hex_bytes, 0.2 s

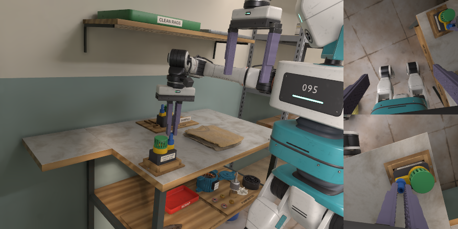R 27 302 838, 0 100 -1, -96 0 -28, 13. L 205 60 674, 0 100 0, -46 0 89, 128. Base. Camera 431, 3 27 96, 100 -9 0

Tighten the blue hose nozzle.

800800800800800800C75800800800800800800000800800800
